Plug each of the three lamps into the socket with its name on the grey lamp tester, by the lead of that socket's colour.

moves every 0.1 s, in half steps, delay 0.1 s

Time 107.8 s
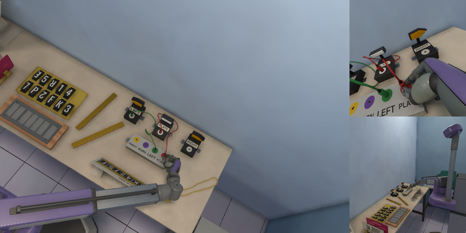C564 R543863360442553561580521557000t514542621i516563622m507533570r492529564l483531556e528825306

R499492498
hold
R499494498t504510496i502489497
Rt504502499i501496499m500500501l501500502
Rt503501500i500499500m500500504r499500502l501500504
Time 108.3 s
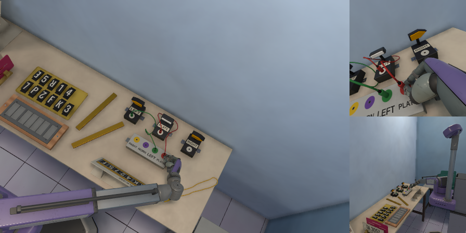C564 R543863359442554561579522557000t513547619i516560622m507533570r492529564l483531556e528824306

Rm500500506r499500504l501500506
R497500502t501501500i500499500m500500502r500500501l500500502
R497502502t499500500m500500499r500500497l500500498
R495504504t499500500i501500500m500500498r500500497
Rt499499500i500501500r500500497
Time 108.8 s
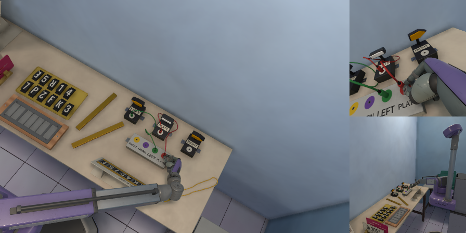C564 R544863359442553561579522557000t513546619i516560622m506533572r492529566l483531559e528824306

R496500501t500498500l500500499
R499496498i500502500
R504486492t500493501i500506500m500500501r500500501l500500501
R510468483t501484502i499512500m500502505r500500505l500501504
R518446471t502483502i499511500m500501510r499501510l500500506
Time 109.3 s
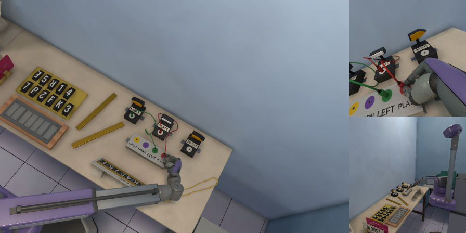C564 R544861358441553561579522557000t513542620i516565623m506533571r492529565l482531557e529822304

R527424462i499507500m500500509l500500509
R530412457m500500508r499502508l500501507
R530408457i500499500m500501506l500501506
R525422464i500498500m500501503r500501503l500501502
R518444474t501499500i500497500m500501503l500500504
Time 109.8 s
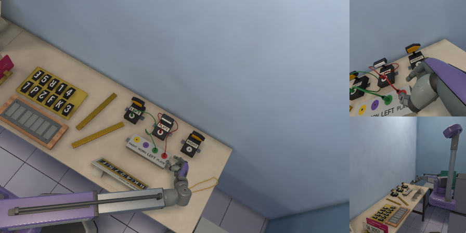C564 R550845350442554561579522557012t515527621i515574623m506534583r491531576l482532567e534808298

R509466486m500501502
R504484495i499497500l500500502
Ri500498500m500501501l500500501
hold
hold
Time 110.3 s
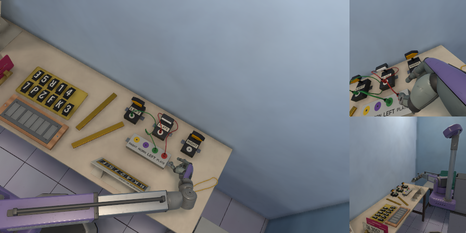C564 R553837346441554561579522557012t515526621i515570623m507536586r491531578l482532570e536802295

hold
hold
R498500501
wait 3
R498500497498502497500t500502501i500498500
R496500495495506494500t500503501i500497500
R494502492491510492500i500496500
